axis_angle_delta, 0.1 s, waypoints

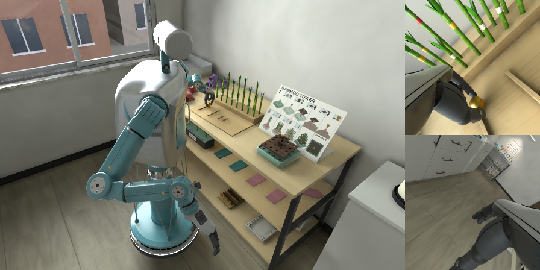R 324 -502 58, -1 -1 -100, 82 -58 0, 96, tips 15 -12 123, 21 106 124, 4 106 125. L 210 569 36, 0 -1 -100, -66 -75 0, 12, tips 15 -27 125, 16 -66 126, 6 -43 74. Base. Camera 372 -1024 879, -10 81 -57, 99 14 2

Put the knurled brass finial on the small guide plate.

right position: -0.1 0.1 0.0; rotation: 0.82 -0.57 -0.09 0.7; thumb: 0.0 0.0 0.0; index: 0.0 0.0 0.0
left position: 0.0 0.0 0.0; gripper: 1.1; thumb: 0.0 -0.1 0.0; index: 0.0 0.1 0.0; middle: 0.0 0.0 -0.1
base: 0.0 0.0 0.0
